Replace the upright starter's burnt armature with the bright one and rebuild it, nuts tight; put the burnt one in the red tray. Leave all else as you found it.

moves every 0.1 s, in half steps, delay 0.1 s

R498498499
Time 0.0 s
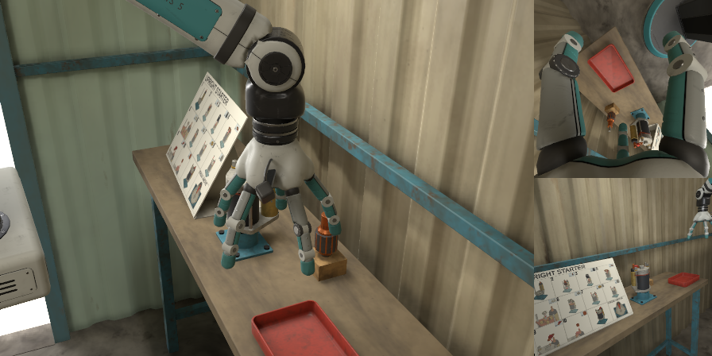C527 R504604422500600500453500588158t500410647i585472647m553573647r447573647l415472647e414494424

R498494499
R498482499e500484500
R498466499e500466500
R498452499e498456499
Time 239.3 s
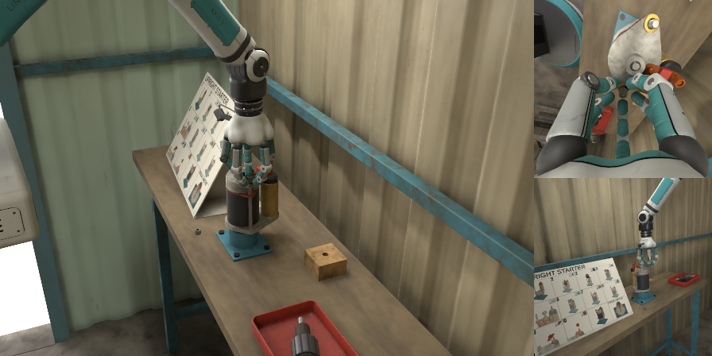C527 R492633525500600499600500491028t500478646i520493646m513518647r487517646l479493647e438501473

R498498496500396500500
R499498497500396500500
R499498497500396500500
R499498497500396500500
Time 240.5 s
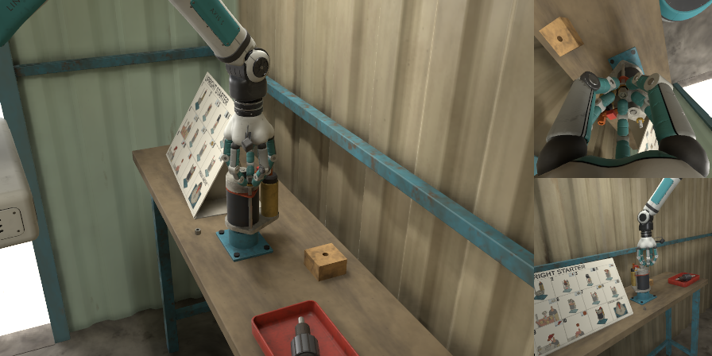C527 R492633525500600500434500575028t500478646i520493646m512518647r487517646l479493647e438501473

R499498497500396500500
R499498497500396500500
R499498497500396500500t500503500i497501500m498497500r502498500l503501500
R499498497500396500500t500505500i496501500m497496500r503497500l505502500
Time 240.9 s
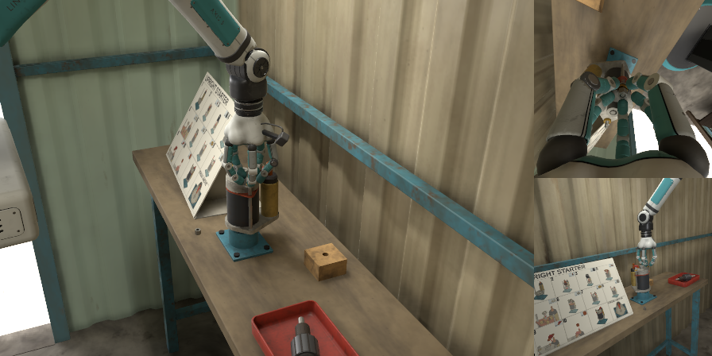C527 R492633525500600500400500506028t500478646i520493646m512518647r487517646l479493647e438501473

R498498496500414500500i495501500m497495500l505502500
R498498496500456500500t500505500i495502500m497495500r503496500l505502500
Rt500505500i495502500m497495500r503496500l505502500
Rt500505500i495502500m497495500l505502500
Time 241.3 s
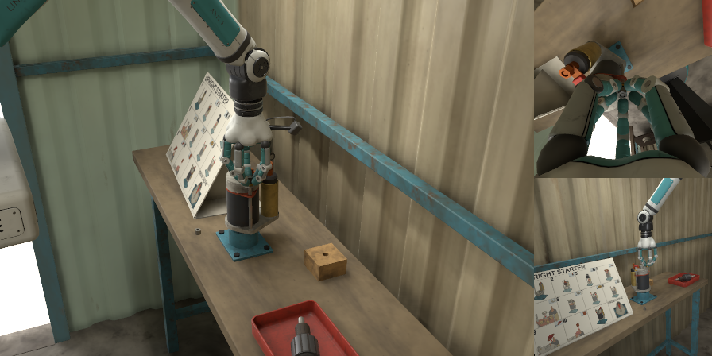C527 R492633525500600499414500449018t500483646i516495647m510513647r490514646l484495647e438501473

Rt500505500i495502500m496495500r503496500l506502500
R499498497503520499500t500499500i499500500m499499499r503496500l501500499
R499498497503562499500t500503498i496501497m497496497r501498498l505501497
R499498497500594500500t500508495i488504493m492489492r505492494l512504493
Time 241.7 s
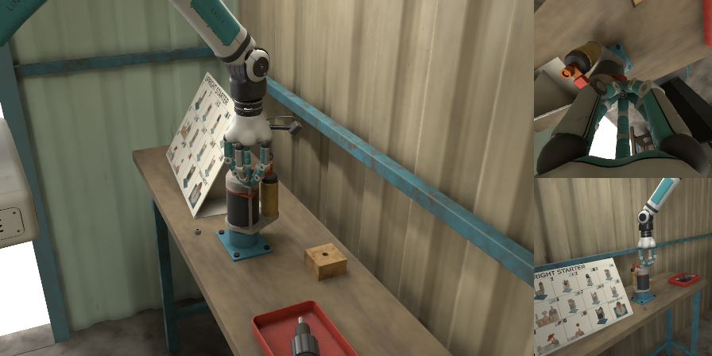C527 R492633525500600500411500454011t500486648i513496648m508511649r492511647l487496648e438501473

R499498497500604500500t500514492i482507488m488484488r509487489l519506488
R499498497500604500500t500515491i479508486m486482485r511484487l521506486
R499496497500604500500t500514492r511485489
R499496497500604500500m486482486
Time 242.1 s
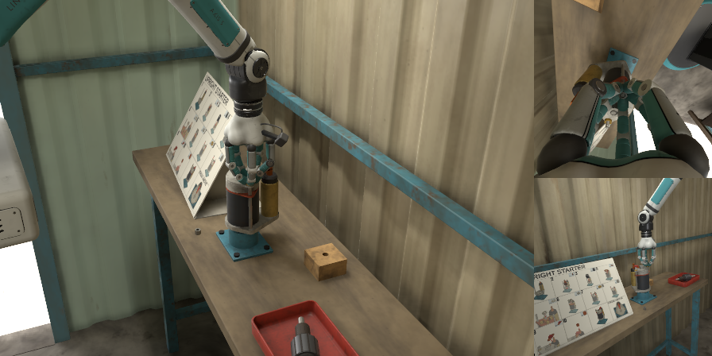C527 R492633525500600500404500527009t500488646i511496647m508510647r493510646l488497647e438501473

R499496497500604500500i481507487m487482486
R499496497500604500500
R499496497500604500500
R499496497500606500500
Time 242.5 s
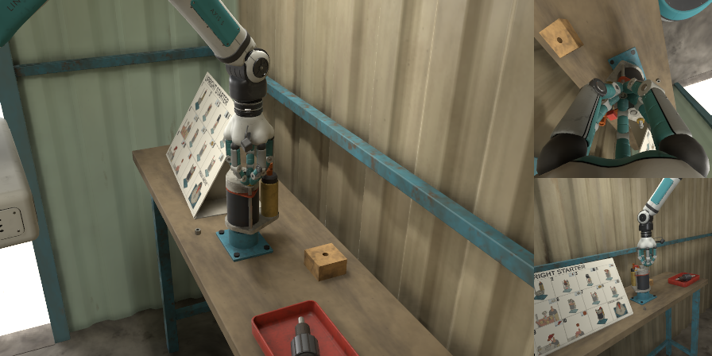C527 R492633525500600500451500587009t500488646i511496646m507510647r493510646l489497647e438501473

R499496497500606500500
R499496497501604498500
R499496497501604498500
R498496496500604500500i481509487l520505487
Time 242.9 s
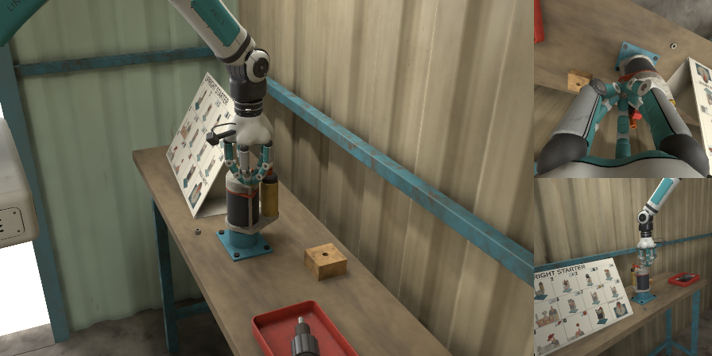C527 R492633525500600500529500596009t500488646i511496646m508510647r493510646l489496647e438501473

R499496497500604500500
R499496497500604500500
R498496496502604501500
R498496496502606501500
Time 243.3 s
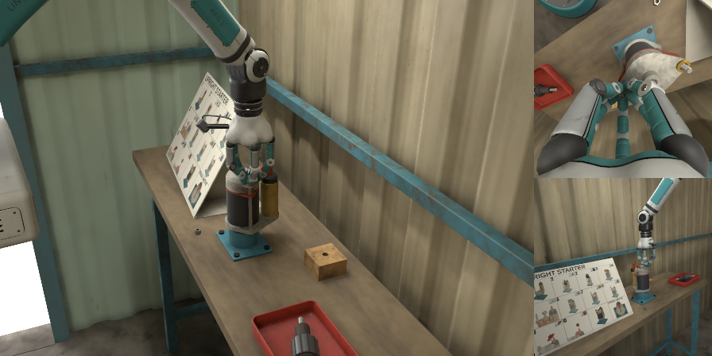C527 R492633525500600499588500547009t500488646i511496647m508510647r493510646l489496647e438501473

R498496496500606500500
R498496496500604500500
R498496496500604500500r512486488
R498496496500604500500
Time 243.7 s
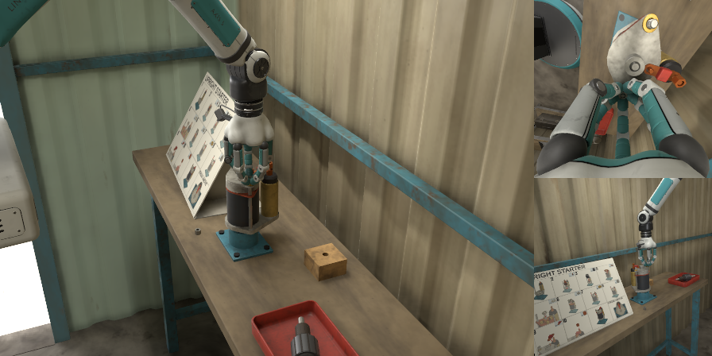C527 R492633525500600500595500470009t500488646i511496647m508510647r493510646l489496647e438501473

R498496496500604500500
R498496496500604500500
R498496496500606500500
R498496496500606500500
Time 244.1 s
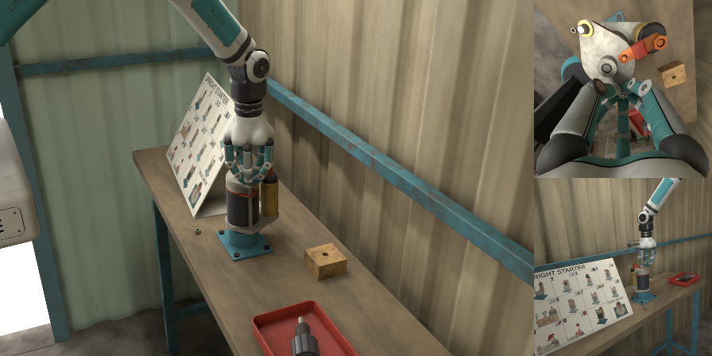C527 R492633525500600500546500411008t500488646i512496647m508510647r493510646l489496647e438501473

R498496496500604500500t500509495i486506491m490487490r508490492l514504492
R498496496500604500500t500503499i496502498m497496498r503497498l504501498
R498496496500598500500t500499500i501500500m500501500r500501500l499500500
R499496497500560500500
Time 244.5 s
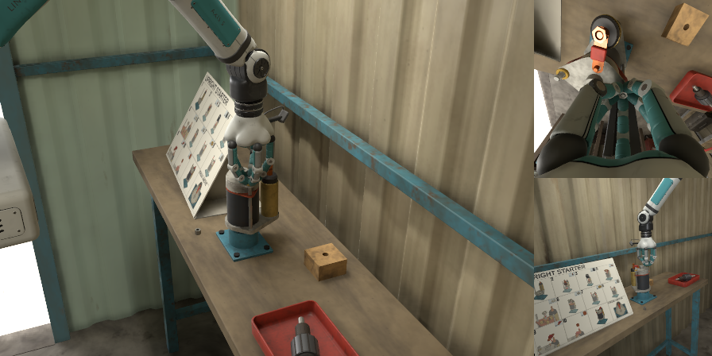C527 R492633525500600500468500405009t500488647i512496647m508510647r493510646l488496647e438501473

R499498497500514500500t500500499i500500499m500501499r499501499
R499498497500460500500t500500499i500500499l500499499
R499498497500416500500t500497499i503500499m502502499r498502499l497499499
R499498497500398500500t500492499i507498499m505507499r495506500l492497499
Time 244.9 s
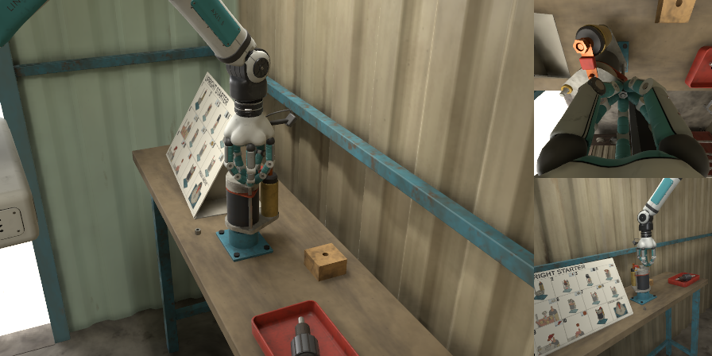C527 R492633525500600500456500410013t500486646i514495647m509512647r492512646l487496647e438501473

R499498497500396500500t500493501i507498500r495507501l491497500
R498498496500396500500m503504500r497504501l494498500
R498498496502394501500t500499501i502499501l498500501
R499498497502394501500r500500501
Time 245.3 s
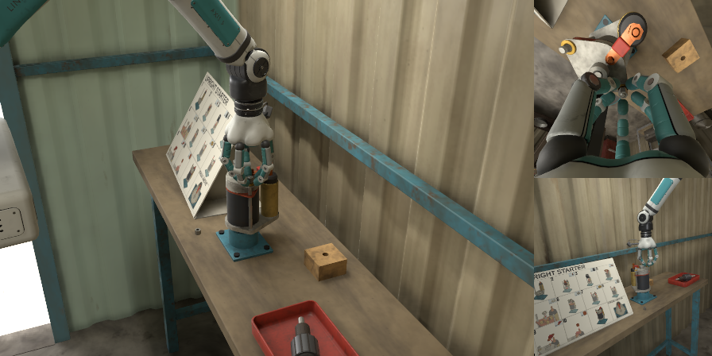C527 R492633525500600499532499405027t500479647i520493646m513518646r487518646l479493646e438501473

R499498497500396500500
R499498497500396500500
R499498497500396500500
R499498497500396500500
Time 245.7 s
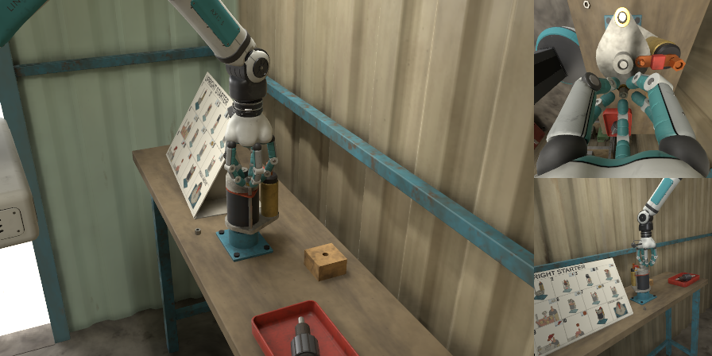C527 R492633525500600500590500457028t500479647i521493647m513518647r487518647l479494647e438501473

R499498497500396500500
R499498497500396500500
R498498496500396500500
R498498496500396500500
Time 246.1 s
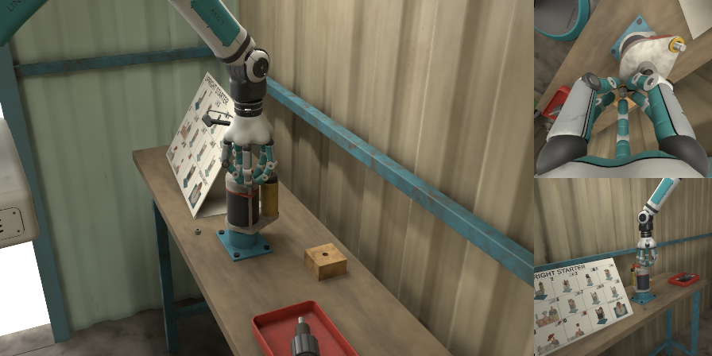C527 R492633525500600500594500534028t500479647i520493647m513518647r487518647l479494647e438501473

R499496497500396500500
R499496497500394500500
R499498497500394500500
R499498497500396500500
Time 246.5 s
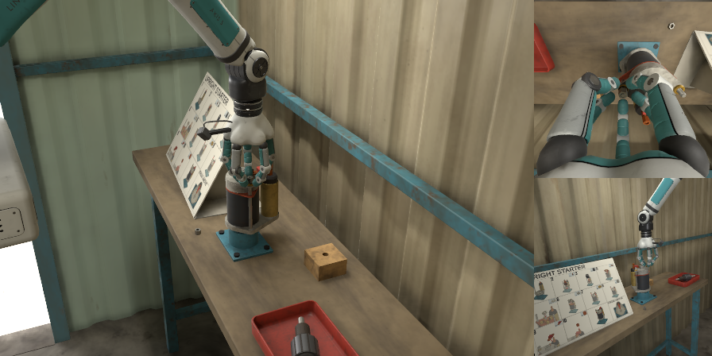C527 R492633525500600500542500591028t500479647i520493647m513518647r487518647l479494647e438501473

R499498497500396500500
R499498497500396500500
R499498497500396500500
R499498497500396500500
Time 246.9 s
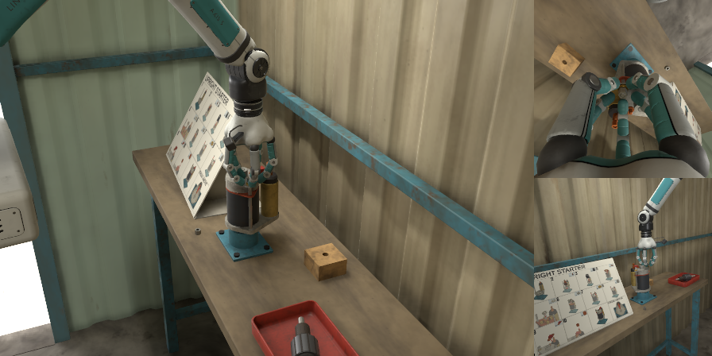C527 R492633525500600500465500593027t500479647i520493647m513517646r487518647l479494647e438501473

R499498497500396500500
R498498496500396500500
R498498496500396500500
R499498497500396500500t500501500i499501500r501500500l501500500
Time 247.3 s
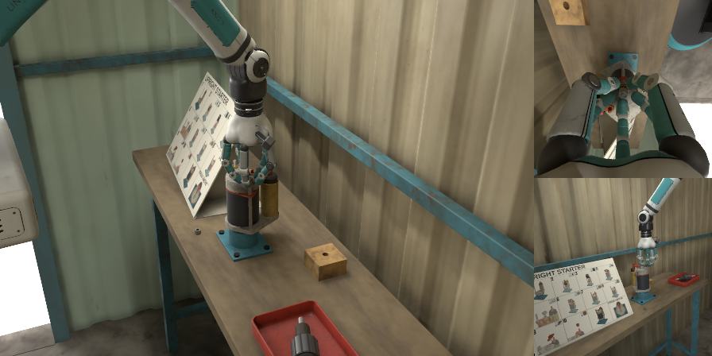C527 R492633525500600500409500540027t500479647i520493647m513517646r487517647l479494647e438501473

R499498497500394500500t500505500i496502500m498497500r503497500l505501500
R499498497500396500500t500506500i495502500m497497500r503496500
R499498497500424500500t500506500i494502500m497496500r503495500l506502500
R499498497502466501500t500506500i494502500m497496500r503495500l506502500
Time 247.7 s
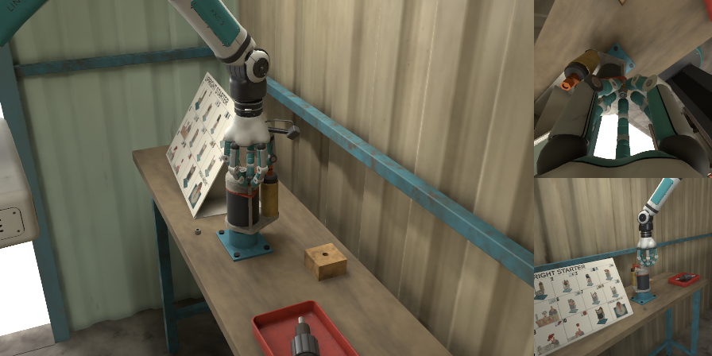C527 R492633525500600500407500463021t500483647i518495647m512516647r489515647l482494647e438501473

Rt500506500i494502500m497496500r503495500l506502500
R498498496501500498500t500501500i494502500m497496500r503495500l506502500
R498498496t500500499i498500499m497496500r501499499l502501499
Rm497495500
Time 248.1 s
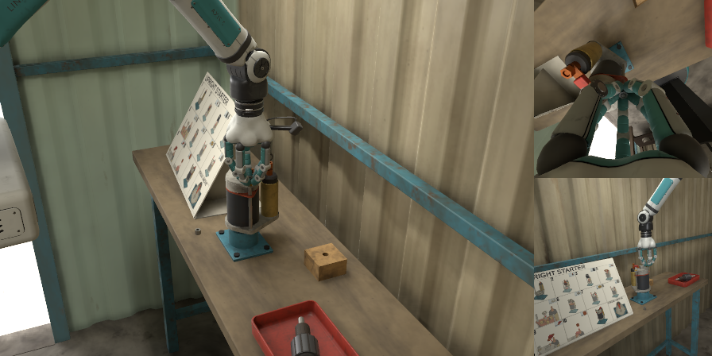C527 R492633525500600500414500449012t500487648i513496648m509512647r492511648l487496648e438501473

R499500497499528502500t500508497i491503495m497496497r505493496l509503495
R499498497500570500500t500514494i484506491m493490492r509487492l517505491
R499498497500596500500t500518491i478508486m488485486r513482487l523507485
R498498496500604500500m488484486r512481486l523506485
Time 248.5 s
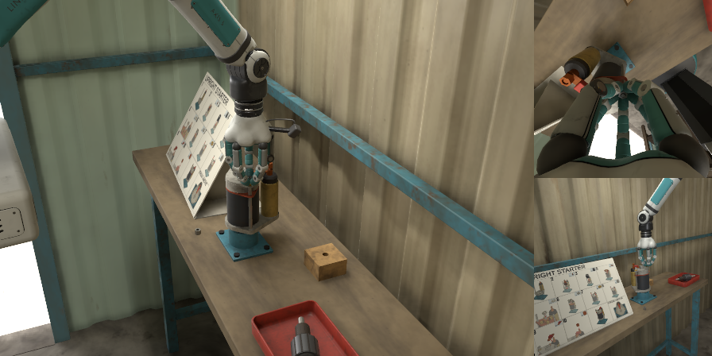C527 R492633525500600500404500472010t500488647i512496647m508510647r493511647l488496648e438501473

R498498496500604500500
R498496496500604500500i479507486r510480486
R498496496500606500500
R498498496500606500500m487486487
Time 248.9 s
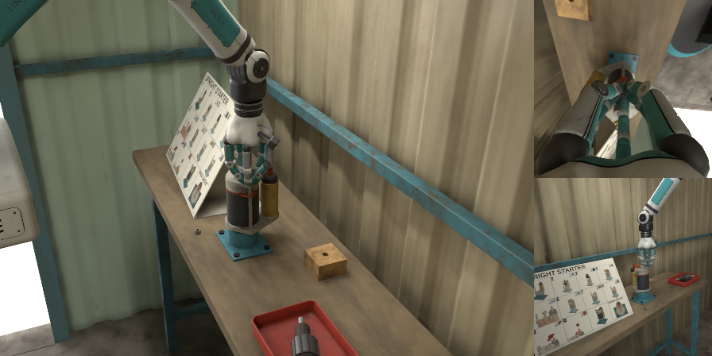C527 R492633525500600500413500548008t500489647i511497647m508509646r494511647l488496648e438501473

R499496497500604500500
R499496497500604500500
R498498499500604500500
R498496499502604501500
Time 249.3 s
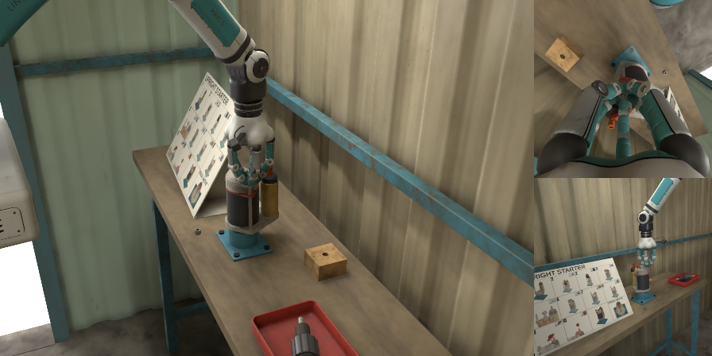C527 R492633525500600500474501596008t500489647i511497647m508509646r494511647l488496648e438501473

R499496497502604501500m488486488r509480486
R499496497500604500500
R499496497500606500500
R499496497501606498500
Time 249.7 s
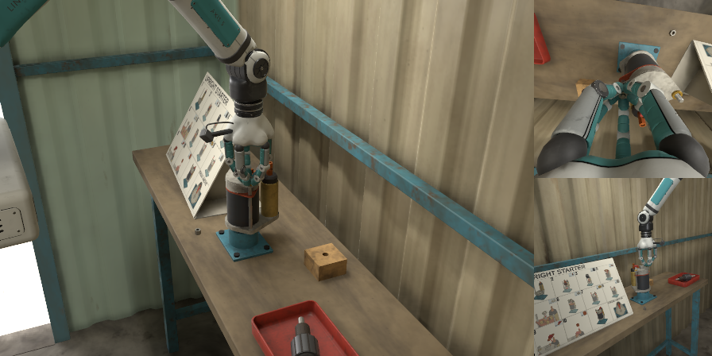C527 R492633525500600500550500587008t500489647i511497647m508509646r494511647l488496648e438501473

R499496497501604498500
R499496497500604500500
R499496497502604501500m487486488r508479486
R499496497502604501500
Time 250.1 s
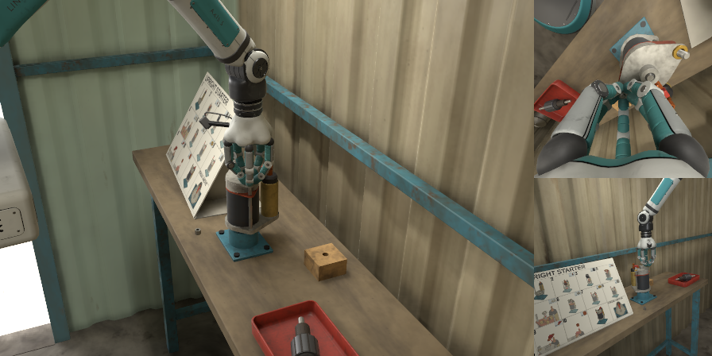C527 R492634525500600499597500525008t500489647i511497647m508510646r494511647l488496648e438501473

R499496497500604500500
R499496497500604500500
R498496496501606498500
R499496494501606498500
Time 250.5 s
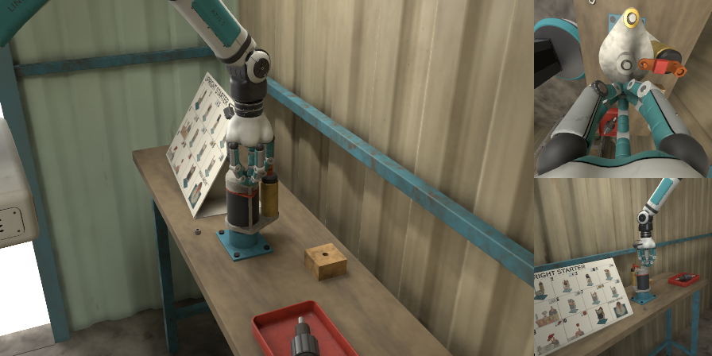C527 R492634525499600500586500449008t500489647i511497647m507510646r493511647l488496648e438501473

R499496494500604500500
R498496496500604500500
R498496496500604500500
R498496496500604500500t500510495i487504493m492491494r506487493l514505492
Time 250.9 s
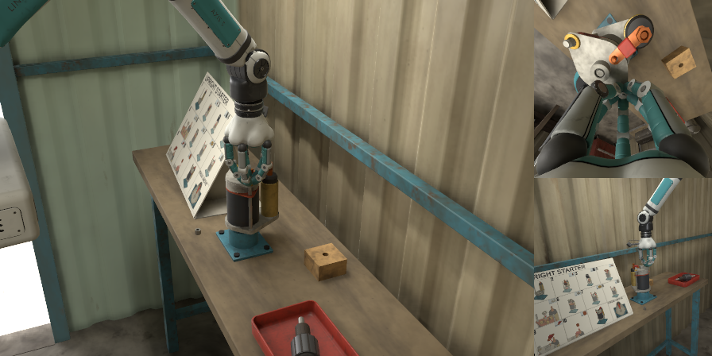C527 R492634525500600500523500403008t500489647i511497647m507510646r493511647l488496648e438501473

R498496496500604500500t500502499i498501499m499498499r501498499l503501499
R498498496500592500500t500499500i501500500m500501500r499500500l499500500
R498498496500552500500r499500499
R498498496500516500500t500500499i500500499m500501499r499500499l499499499
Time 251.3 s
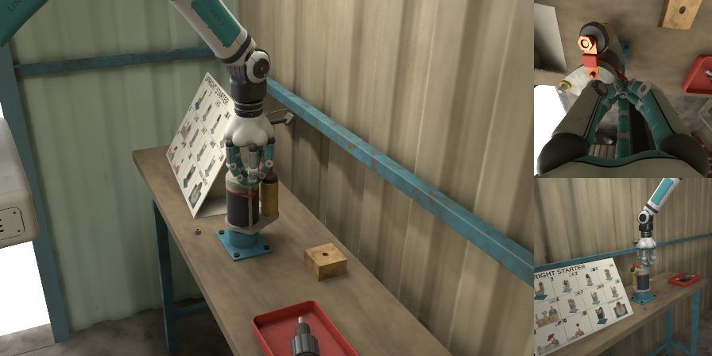C527 R492633525500600500450500413011t500487648i513496648m509511647r493512648l487496648e438501473

Rt500500499i500500499r499501499
Rt500496499i503499499m502503499r498503500l497498499
Rt500492499i507498499m505507500r496505500l494498500
Rt500491499i509497499m505507501r496505500l493498500
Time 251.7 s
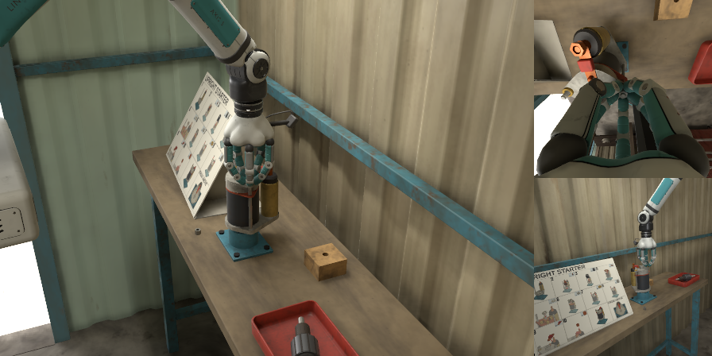C527 R492633525500600500444500417014t500485647i514496647m509512646r491513647l486495647e438501473

Rt500495500i506498500m503505501l495499500
R499494497500494500500t500499500i502499500m501501500
R499488497500476500500m499500500
R499480497500462500500
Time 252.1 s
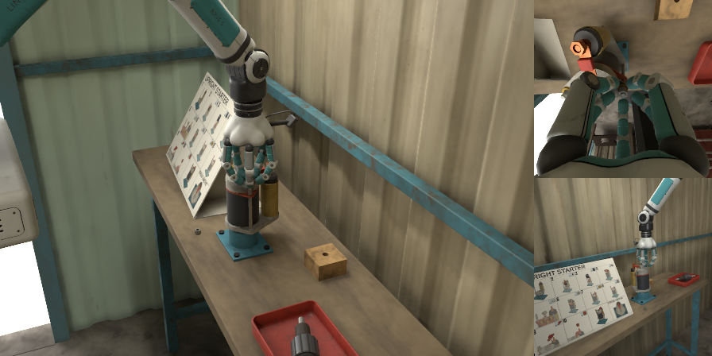C527 R492633525500600500446500416028t500477647i521493647m513518647r488517647l479493647e438501473

R499476497500456500500m499500500
R497468501500450500500m501500500
R487454506500438500500m501500500
R469444516500424500500
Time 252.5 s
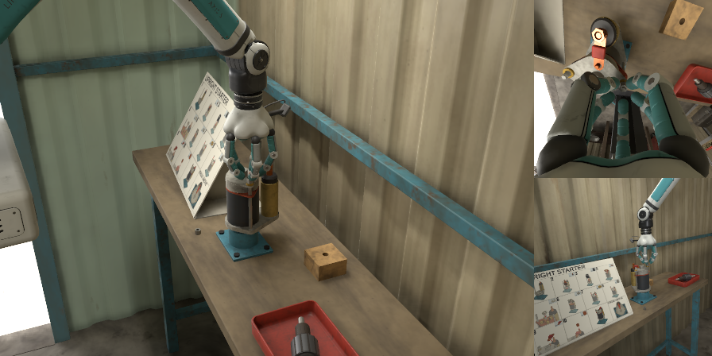C527 R492628525500600500476500403028t500478647i521493646m512518647r488518647l479493647e437498472

R445436532500412500500
R426446544500406500500
R416472552500406500500
R416506552499406502500
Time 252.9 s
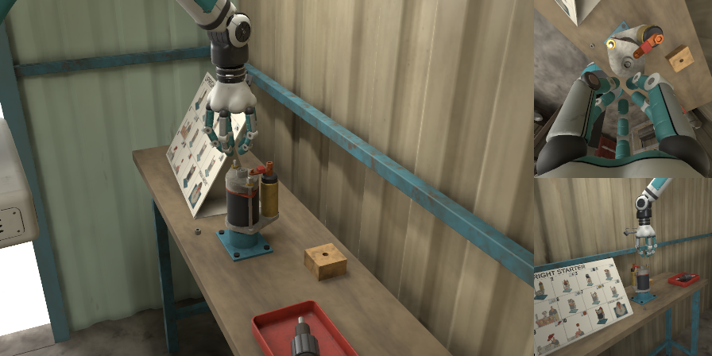C527 R481616532500600500539500408028t500478647i521493646m513518647r488518647l479493647e428491471

R427544546501404503500
R439574538502404501500
R453592527502406501500
R465602518500404500500
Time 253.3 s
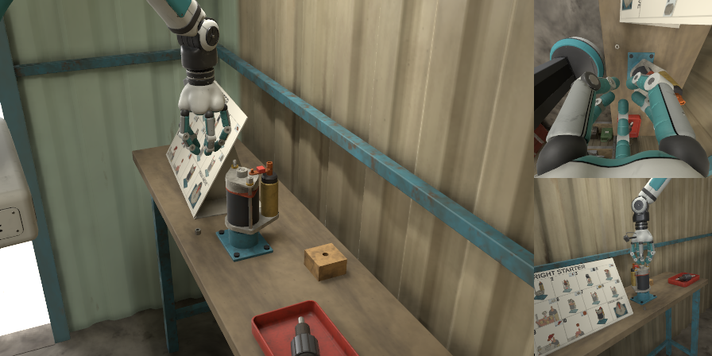C527 R465625543500600499590500457028t500478647i521493646m513518647r488518647l479493647e423495479

R477608511502404501500
R484608507502404501500
R492604502502404501500
R494592499503408499500
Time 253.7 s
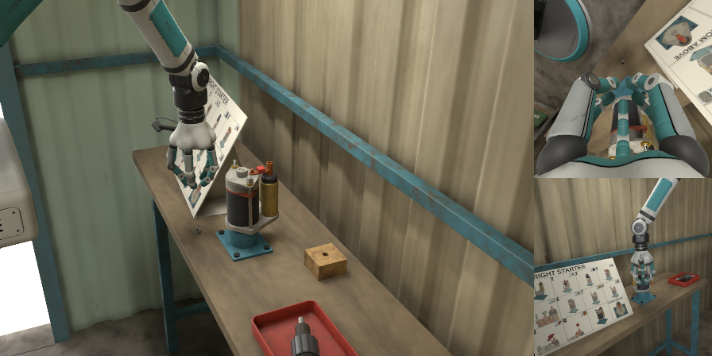C527 R459648547500600499596500528028t500478647i521493646m513518647r488518647l479493647e426508489

R497566498503420499500
R498538499501436498500
R499518497500452500500
R498508496500468500500
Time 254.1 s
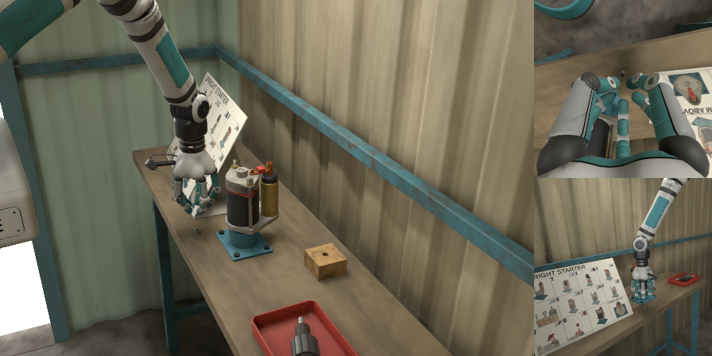C527 R459664547500600500563500578028t500478647i521493646m513518647r488518647l479493647e428519495

hold
hold
R499498497500500500500
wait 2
R499520497
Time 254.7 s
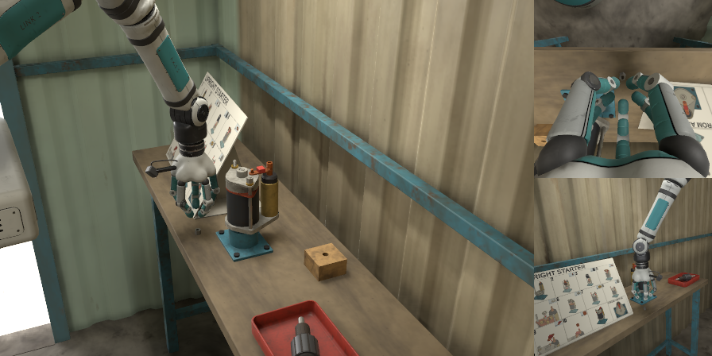C527 R458666547500600499551501586028t500478647i521493646m513518647r488518647l479493647e428520495

R500542496
R500552496
R502550497
R500542496
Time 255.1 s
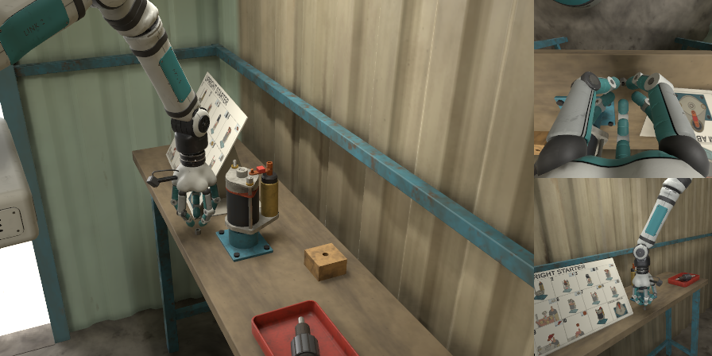C527 R459673547500600499551501586028t500478647i521493646m513518647r488518647l479493647e430526497

R499528497t500502500i499500500m499499500r501498500l503501500
R499514497t500505500i496501500m497496500r503495500l506502499
R499504497t500505500
Rt500505500i496502500m497496500r503495500l505502500
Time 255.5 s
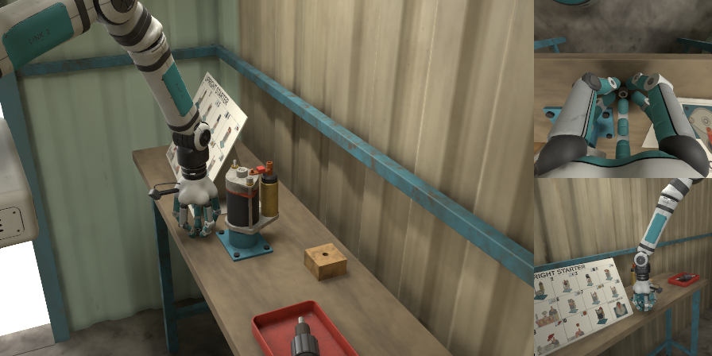C527 R459680547500600499551501586025t500480647i520493646m513517647r488516647l481494647e431532499

Rt500505500i495502500m497496500r504495500l505501500
Rt500505500i495502500m497496500r504495500l505501500
R496502495t500505500i495501500m497496500r504495500l505502500
Rt500502500i495502500l505502500
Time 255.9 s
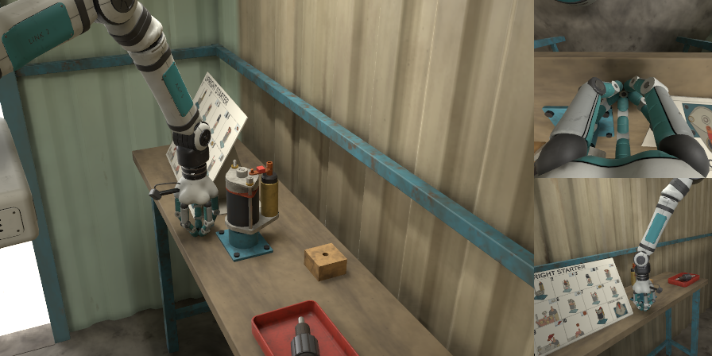C527 R459680547500600500551500586013t500486647i514495647m509512647r491512647l487496647e431532499

Rt500504497i496501497m497496497r504495496l505502497
Rt500508495i490503493m493491493r508490492l511503493
Rt500512492i484505489m489486489r511485488l516505488
R498500496t500512493m489486489r511485489l517505489
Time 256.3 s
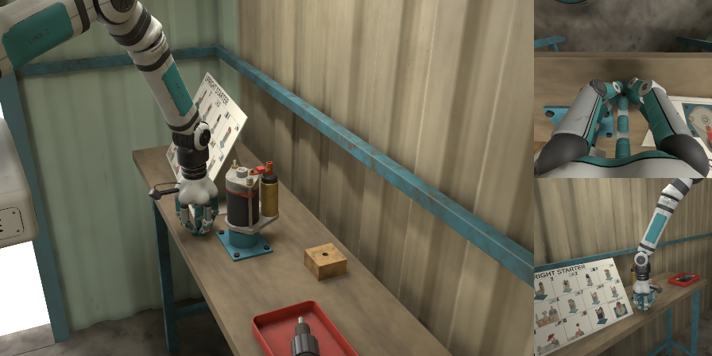C527 R459680547501600500551500586010t500488647i513496647m509511647r492511647l489496647e431532499

R498488496l516505489
R498472496
R499444497
R500420496500496500500i485506490r510485489l515505490
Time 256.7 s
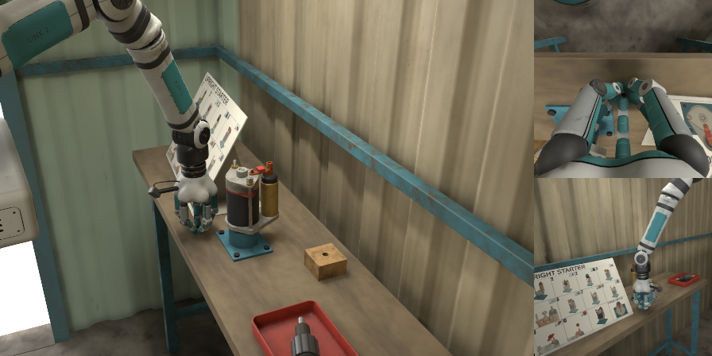C527 R459678547500600500551500586009t500489646i512496646m509510646r493510647l490496646e430530498

R504402498500482500500
R506396499500462500500
R508404498500436500500m488488490
R508416498499412502500
